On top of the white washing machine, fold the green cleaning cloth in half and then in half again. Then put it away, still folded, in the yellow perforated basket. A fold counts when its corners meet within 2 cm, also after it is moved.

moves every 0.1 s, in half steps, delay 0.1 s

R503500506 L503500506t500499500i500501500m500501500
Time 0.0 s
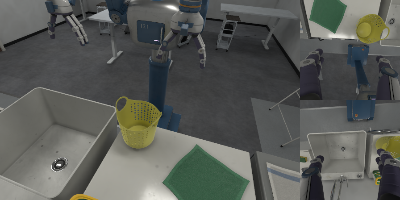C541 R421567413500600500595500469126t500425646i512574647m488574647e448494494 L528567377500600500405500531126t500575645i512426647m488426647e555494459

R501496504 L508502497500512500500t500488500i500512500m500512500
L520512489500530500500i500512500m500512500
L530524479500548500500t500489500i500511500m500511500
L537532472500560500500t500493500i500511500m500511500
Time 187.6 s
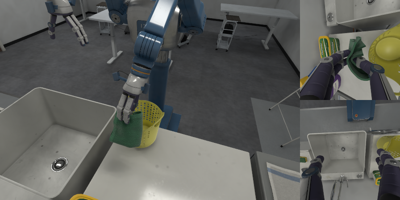C541 R421567413500600500595500469126t500425646i512574647m488574647e448494494 L483603343470588462534546582002t500513647i512494648m488494648e530517438

hold
hold
L517496500500504500500
L535496493500508500500
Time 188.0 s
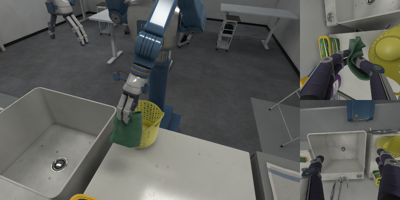C541 R421567413500600500595500469126t500425646i512574647m488574647e448494494 L483603343470588462534546582002t500513647i512494648m488494648e530517438

L554498486500510500500
L566498482499512499500
L579498478497516497500
L586498476497520497500
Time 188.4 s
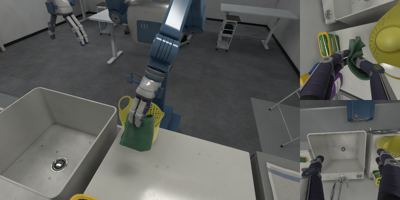C541 R421567412500600500595500469126t500425646i512574647m488574647e448494494 L495603338468588465541546579002t500513647i512494648m488494648e538516434

L585500480497526497500
L581502485496532499500
L576506492496536499500
L575510499496538499500
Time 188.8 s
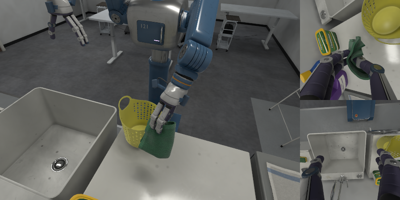C541 R421567413500600500595500469126t500425646i512574647m488574647e448494494 L512604334462588470556547568002t500513647i512493648m488494648e553517429

L574516506496538499500
L572518510494538500500
L568520514494536500500
L565520517496538499500
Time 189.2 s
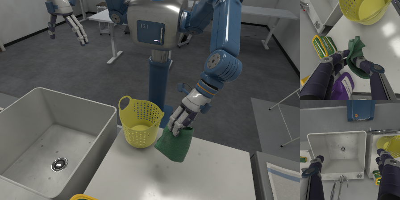C541 R421567413500600500595500469126t500425646i512574647m488574647e448494494 L526608334455587479573549548002t500513647i512493648m488494648e566521425

L561522521496538501500
L557522526497536506500
L557526531496536507500
L558528535494536508500
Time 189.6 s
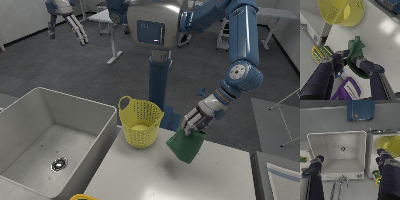C541 R421567412500600500595500469126t500425646i512574647m488574647e448494494 L538613338448585489581552525002t500513647i512493648m488495648e577526422

L556530543494536508500
L554532545497536508500
L548534548497536508500
L542538551497536508500
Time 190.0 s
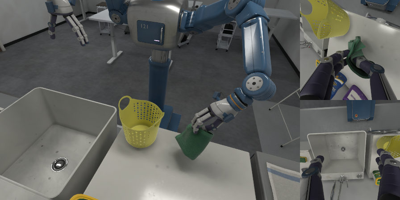C541 R421567413500600500595500469126t500425646i512574647m488574647e448494494 L548620346441581501581559502002t500513647i512493648m488495648e587531422

L537542557499534513500
L534544559501530516500
L530548552504526516500
L524552541503522514500
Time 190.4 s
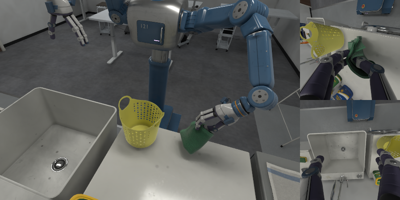C541 R421567413500600500595500469126t500425646i512574647m488574647e448494494 L555629357435575516573567483002t500513647i512493648m488495648e593538421

L517550525503512508500
L514546514501504504500
L510536507
L508528506500500500500
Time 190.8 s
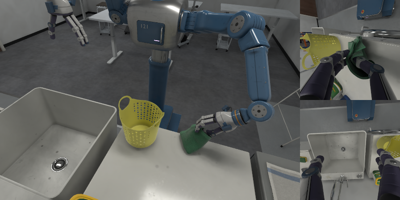C541 R421567412500600500595500469126t500425646i512574647m488574647e448494494 L557640361432570522567571478002t500513647i512493648m488495648e593548417

L507516507
hold
hold
hold
L504496507500498500500
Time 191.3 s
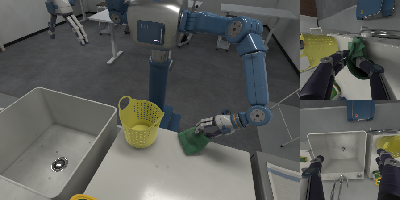C541 R421567413500600500595500469126t500425646i512574647m488574647e448494494 L558643361432570523566571478002t500513647i512493648m488495648e592551416

L506498506
L510506504
L514516503500500500500
L517522503500502500500
L518526504
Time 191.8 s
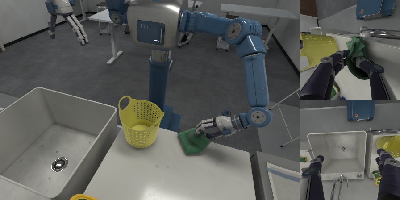C541 R421567413500600500595500469126t500425646i512574647m488574647e448494494 L559645361432570523566572478002t500513647i512493648m488495648e591554415

L518524504
L518524504499500499500
L517524506499502499500
L517522506
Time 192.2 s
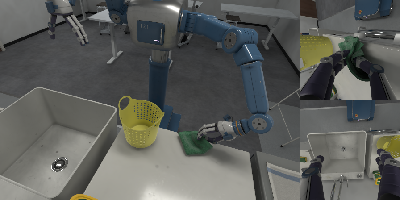C541 R421567413500600500595500469126t500425646i512574647m488574647e448494494 L562651360432570524566572477002t500513647i512493648m488495648e590561414

L516518507
L513512507500500500500
L508506508
hold
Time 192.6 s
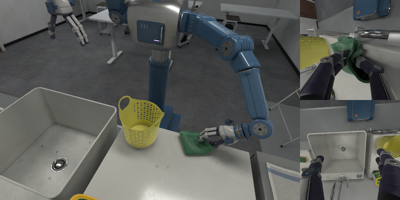C541 R421567413500600500595500469126t500425646i512574647m488574647e448494494 L565656359433569525565572476002t500513647i512493648m488495648e589568413

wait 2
Lt500483492i500512494m500513494
Lt500495496i500500497m500499497
Lt500509499i500486499m500485499
Lt500514499i500482499m500480499
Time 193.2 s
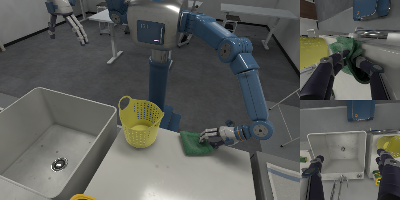C541 R421567413500600500595500469126t500425646i512574647m488574647e448494494 L565657359432569525565572476003t500513646i512492648m488494648e589570413

Lt500515500i500481500m500481500
Li500489500
Lt500507501i500496500m500496500
Lt500507501
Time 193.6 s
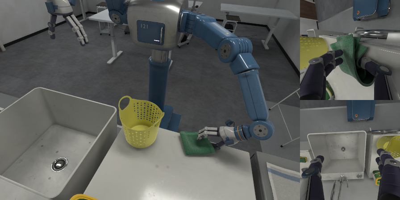C541 R421567413500600500595500469126t500425646i512574647m488574647e448494494 L565657359432569525565572476033t500524645i512474647m488474647e589569413

L508496508497498494500i500501500m500501500
L520496506496498487500t500507501m500501500
L531494503494498480500
L540494497492500475500t500507502
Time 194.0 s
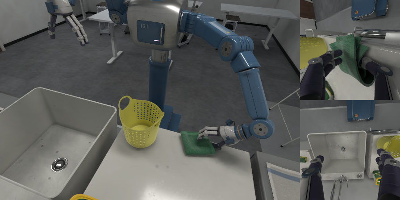C541 R421567413500600500595500469126t500425646i512574647m488574647e448494494 L567657359435572524567569475035t500526644i512473647m488473647e590567413

L545492494489498469500
L544486496489496469500t500503501
L541476499489492469500t500502501
L534464503490488467500t500497500
